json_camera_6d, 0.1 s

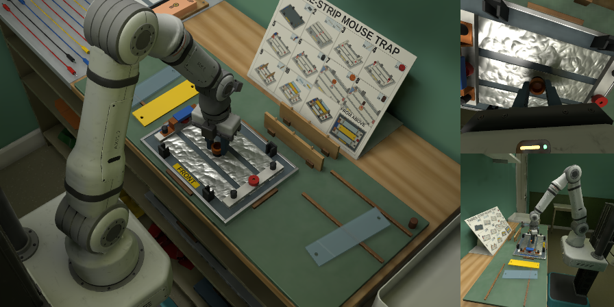R -33 -17 1461, 1 63 78, 88 37 -31, 30. Base. Camera 1181, -1 -63 -78
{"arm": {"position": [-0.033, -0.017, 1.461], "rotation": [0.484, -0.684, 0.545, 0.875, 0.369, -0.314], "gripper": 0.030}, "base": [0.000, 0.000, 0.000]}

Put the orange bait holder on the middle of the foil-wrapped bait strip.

{"arm": {"position": [-0.032, -0.015, 1.462], "rotation": [0.484, -0.685, 0.545, 0.875, 0.369, -0.313], "gripper": 0.019}, "base": [0.000, 0.000, 0.000]}
